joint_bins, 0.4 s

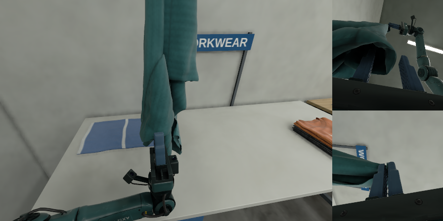R joints 156 2 -84 39 79 -82 112, 461 -49 1760, 98 3 -18, 17 27 95, 4. L joints 48 9 -86 90 -120 -92 10, 384 -30 1242, 19 1 98, -98 0 19, 42. Torso joints 501. Base. Head -8 30. Camera 119 -12 1453, 86 -12 -50, -14 -99 0

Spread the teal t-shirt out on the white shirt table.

128 128 128 128 128 128 128 9 128 128 128 130 128 129 127 49 128 128 128 128 128 128
